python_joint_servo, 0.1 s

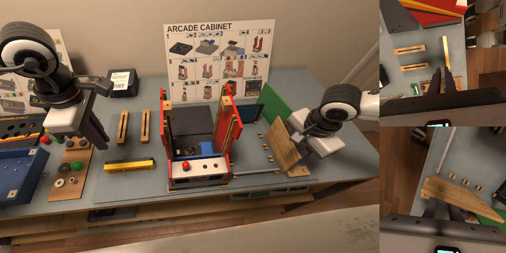R joints 93 77 -118 121 70 -73 -54, 351 -385 35, 3 -14 -99, 97 23 0, 30. L joints 107 45 -111 115 -82 78 -25, 407 188 153, 0 0 -100, -100 3 0, 12. Torso joints 388. Base. Head -8 54. Camera 142 -10 547, 58 -8 -81, -14 -99 0
right.servo_j([1.622, 1.336, -2.063, 2.114, 1.217, -1.269, -0.938])
right.gripper.move(0.030)
left.servo_j([1.870, 0.791, -1.933, 2.007, -1.439, 1.356, -0.442])
left.gripper.move(0.012)
torso.move(0.388)
base.move(0.000, 0.000, 0.000)
head.move(-0.139, 0.942)

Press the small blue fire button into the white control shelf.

right.gripper.move(0.000)
